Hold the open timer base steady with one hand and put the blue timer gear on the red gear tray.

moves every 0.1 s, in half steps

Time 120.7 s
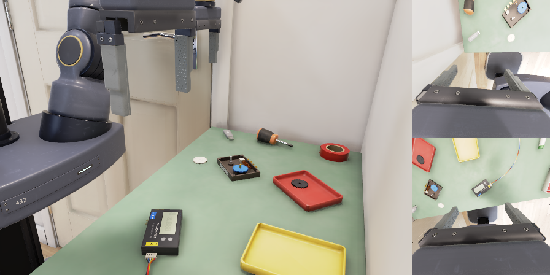C524 R482532338500600500450500413110e406456329 L494537433500600500450500413110e427454465

R497498501500500500490 L498498499500500500460
R500504507498496496500 L503502492500494500460
R506510520493488488500 L509508479500482500460
R513522539489478476500 L521516461500466500500
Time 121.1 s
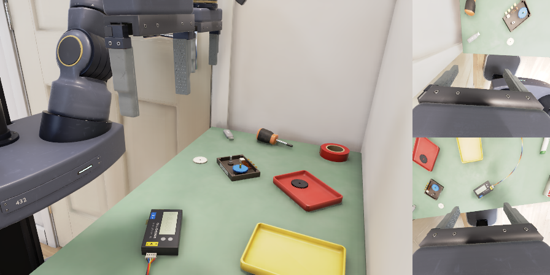C524 R483534341506600497456500410100e405456330 L496539430499600500459500409099e429454464

R520532561486468467500 L531522441500452500460
R525540571486462460500 L537528428498444499460
R527542572488462456500 L538530427498442499463
R527542572492462454500 L537532428500440500500
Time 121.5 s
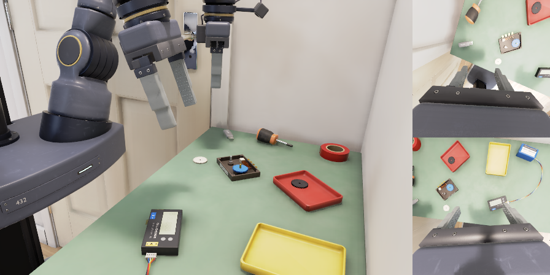C524 R489543356536593493482500402100e402454334 L504545415499600500499500400056e445454458

R529542573494460453500 L537532428500442500500
R528540568497464460500 L532530435499448497500
R525534554501472469500 L524524449499458497500
R521528542503478473500 L519518460498466499500
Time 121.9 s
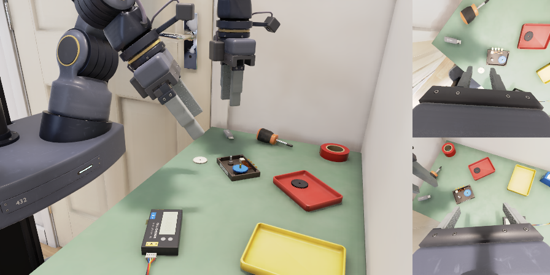C524 R495551369560580503506500400100e404453343 L511551403500600500534500406040e458456450

R519530541502478475500 L518518461498468499500
R517532540504480479500 L514518464500470500500
R518528538505482482500 L513518465500472500500
R520524535503484481500 L514520464498472499500
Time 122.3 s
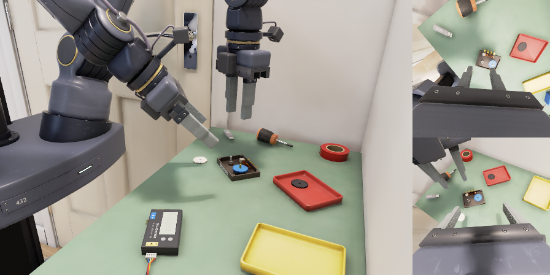C524 R500558378570570515520500402100e406457370 L515556395499600500555500416040e465459443

R524522532504484479500 L514522464498472499500
R528526530504484479500 L511526462501470498500
R533536531505484482500 L509534456501468498500
R530532527504490486500 L504534464500474500500
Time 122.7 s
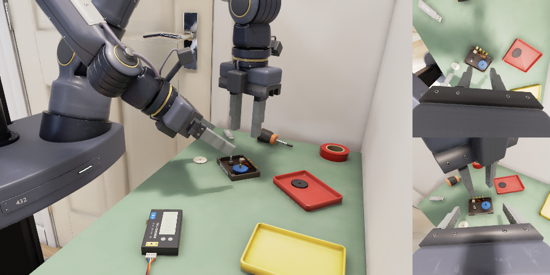C524 R506565384577559525531500405100e412470391 L517563386500600500572500431040e471462435

R521524516502496494500 L497526479500484500500
R509512508501498498500 L492514490
R502504501 L495504497
hold
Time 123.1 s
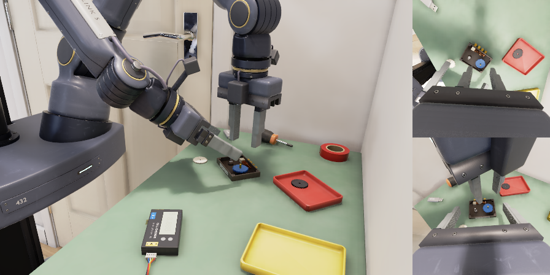C524 R509568386577558526532500405100e416475394 L517566384500600500575500434040e473463432

hold
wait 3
R496496500 L496496500
hold
R497496498
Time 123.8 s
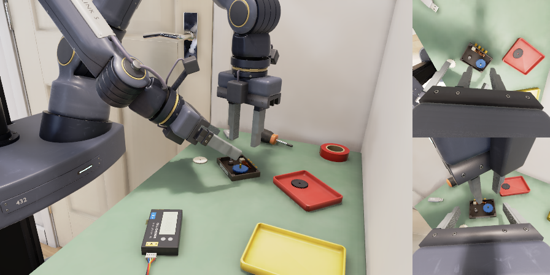C524 R508567386577558527532500405100e416475393 L517565384500600500575500434040e473463432

hold
hold
R500510500 L496508500
R503522502 L494518498
R503534502 L497528498
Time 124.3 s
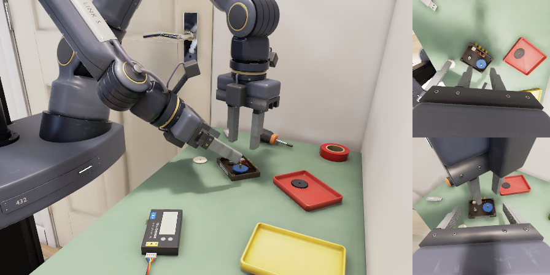C524 R509569386577558526532500405100e418477394 L516567384500600500575500434040e473463431

R503540502 L497532498498498499500
R502538501e520540525 L496530500
R498534499e516536523 L496528500500500500500
R497524501 L498520499
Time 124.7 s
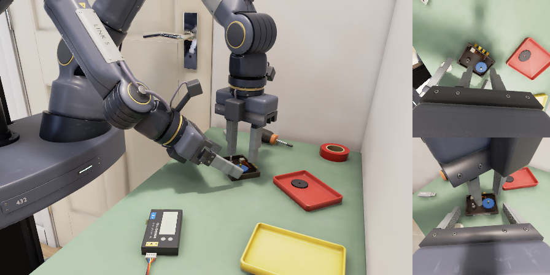C524 R510578386577558526532500405100e422484399 L516574384500600500576500435040e476465429

R498514499 L498510499
L498504499
hold
hold
L497498501
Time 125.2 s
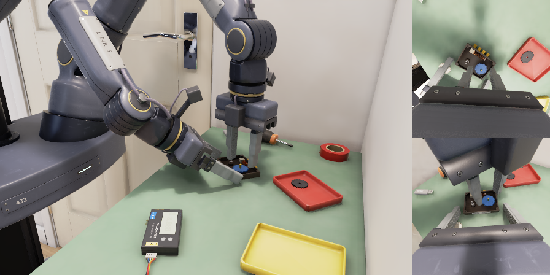C524 R510580386577558526532500405100e423486400 L516576384500600500576500434040e477466428

R497498501500500500460
R497500501500500500460 L497506501
R498500499501500498460 L497512501
R498498499 L497514501
L498512499
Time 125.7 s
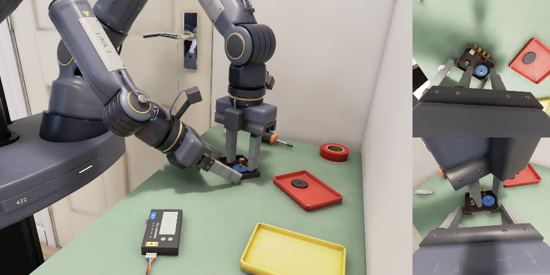C524 R510580386577557527532500405084e423486400 L516579384500600500576500435040e478467428

R498498499500500500460 L498508499
R498498499500500500490 L498504499
R498498499500500500490
R496498500500500500490 L496500500
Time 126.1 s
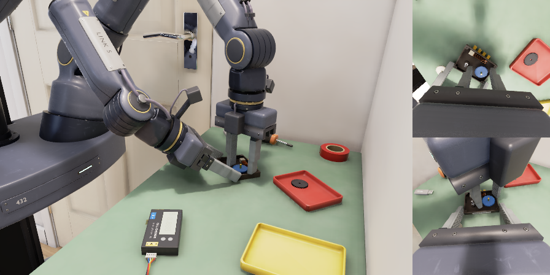C524 R510580386577558527532500405083e423486400 L516580384500600500576500434040e479467427

hold
hold
R498498499 L498500499
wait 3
L498500499500500500486
hold
hold
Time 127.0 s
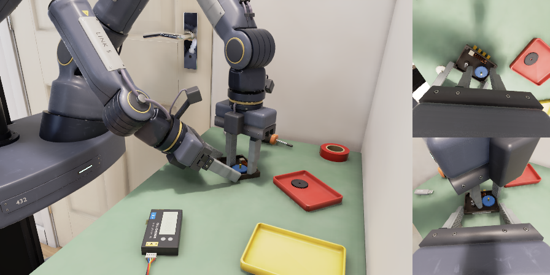C524 R510580386577558527532500405083e423486400 L516580384500600499576500435035e479467427

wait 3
L497500501500500500495
hold
L497498501
L497496501
L497490501
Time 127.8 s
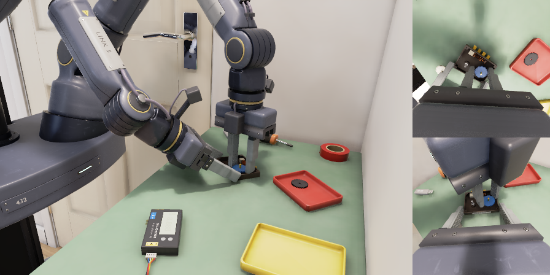C524 R510580386577558527533500405083e423486400 L516580384500600499576500435031e478467427

R498500499 L498484499
L497482498
L497480501
L497478501
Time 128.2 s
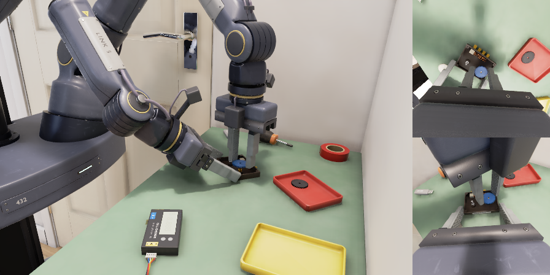C524 R510580386577557527532500405083e423486400 L516577384500600499576500434031e477466428

L498478499
L498486499
L498492499
hold
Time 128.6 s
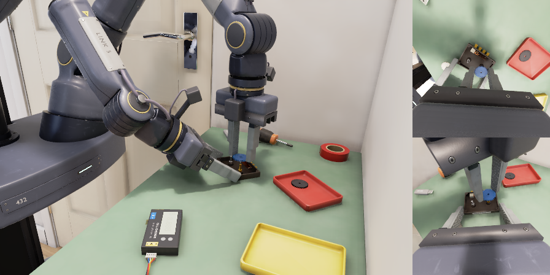C524 R510580386577557527532500405083e423486400 L516574384500600499576500434031e476465429

L498498499
hold
L503492495
L515482488500496500500
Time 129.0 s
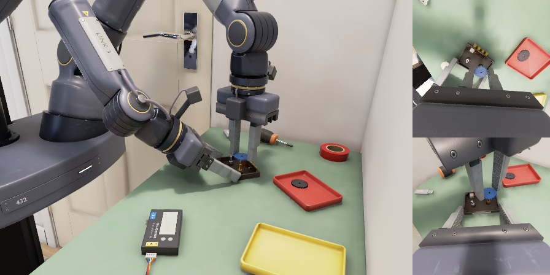C524 R510580386577557527532500405083e423486400 L517573384500600499576500435031e476465429

L536476473500490500500
L563478455501482498500
L581488441501478498500
L588500438500478500500e550558444
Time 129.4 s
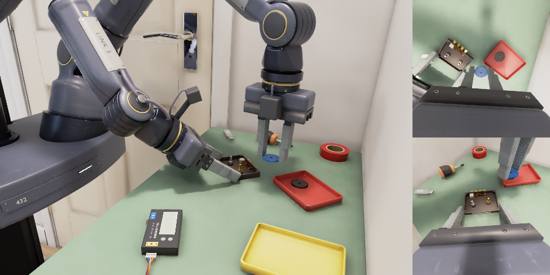C524 R510580386577557527532500405083e423486400 L532569374500600500584500446031e481470422

L579514444500480500500e550564449
L566524452498482499500
L550528463499486497500
L529528481
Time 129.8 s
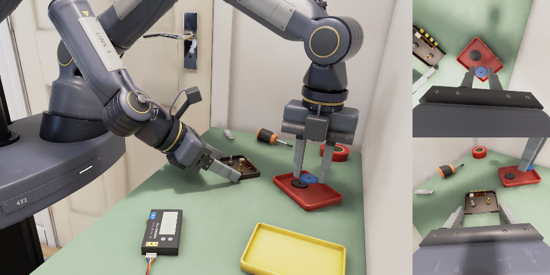C524 R510580386577557527532500405083e423486400 L545575364499600500590501456031e490483412

L510520492
L501510498
hold
L497498501500498500500
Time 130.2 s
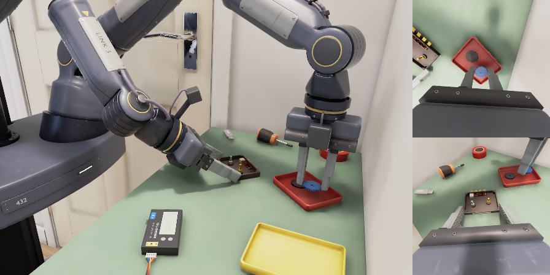C524 R510580386577557527532500405083e423486400 L546577364500600500590500456031e491485410

hold
hold
L497510498
L497524498
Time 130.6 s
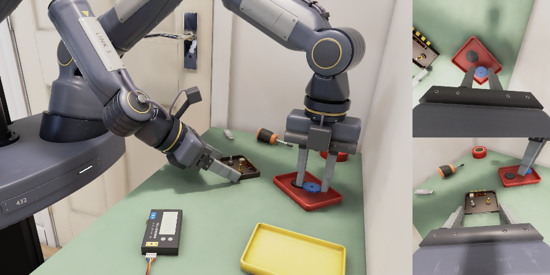C524 R510580386577557527532500405083e423486400 L545579364500600500590500456031e491485410

L497524501
L498514499
L498504499
hold
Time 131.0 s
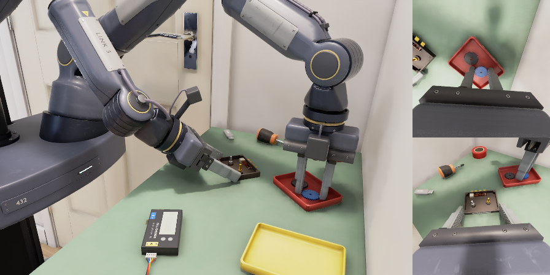C524 R510580386577557527532500405083e423486400 L546582364500600500590500456031e492487409

hold
L497498501500500500510
L497498501500500500507
hold
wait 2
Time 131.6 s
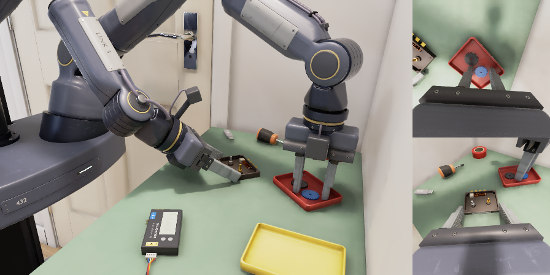C524 R510580386577557527532500405083e423486400 L545582364500600500590500456038e492487410

hold
hold
hold
R497498501500500500517
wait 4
R498498499
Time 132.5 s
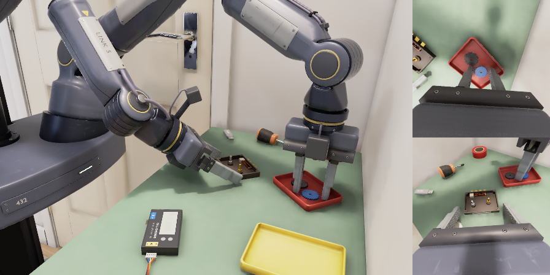C524 R510580387577558527532500405100e423486400 L545582364500600500590500456038e492487409

L498490499
L498476499
R498490499 L494458501
R498478499 L491438503
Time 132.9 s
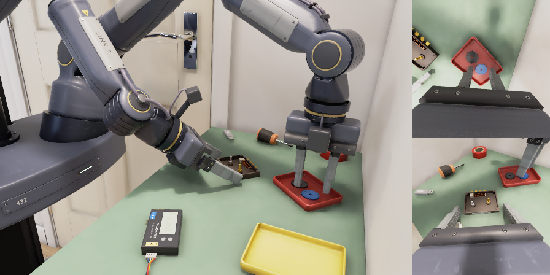C524 R510580386577558527532500405100e423486399 L545577364500600500590500456038e491485410

R494458498 L485426505
R489436498e467448477 L480420509
R483426496 L474424514
R479424496 L470428517
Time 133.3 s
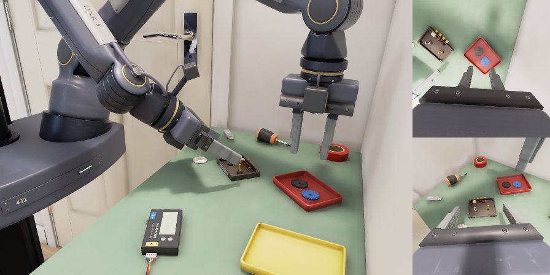C524 R508568386577557527532500405100e416475394 L542561366500600499590500456038e485476415

R475426491 L470442517
R469428489e444442454 L476460511
R468442491 L484478506
R474460493
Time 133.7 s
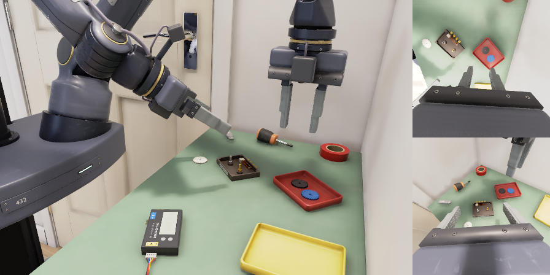C524 R502553384577558527532500405100e404463384 L537552369500600500590500456038e480470419

R484478495
hold
hold
hold
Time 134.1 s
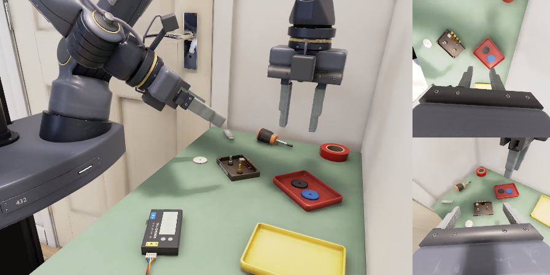C524 R500550384577558527532500405100e402460382 L537552369500600500590500456038e480470419

L497498501
hold
hold
hold
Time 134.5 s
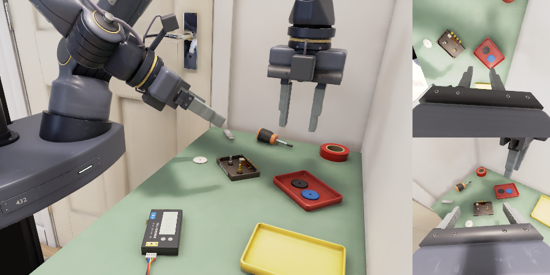C524 R500550384577558527532500405100e402460382 L537552369500600500590500456038e480470419

hold
hold
hold
hold
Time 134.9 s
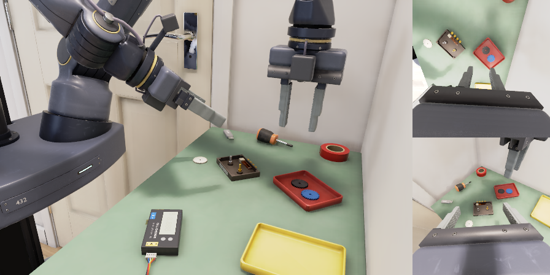C524 R500550384577558527532500405100e402460382 L537552369500600500590500456038e480470419

done
